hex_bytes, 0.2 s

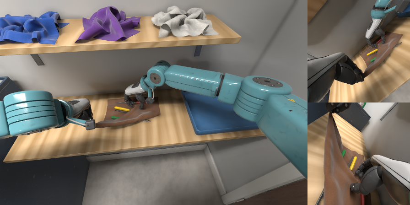R -81 472 414, 0 100 0, -92 0 40, 31, tips 15 24 124, 21 70 125, 4 70 125. L -213 391 259, 0 100 0, 12 0 -99, 0, tips 12 -42 125, 21 -45 124, 7 -50 127. Base. Camera 491, 0 74 67, 100 0 0

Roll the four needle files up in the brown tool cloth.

7FD80281E800800800AD3800800800800800800800800800800800800800800800FFF800800800800800800800800800800800800
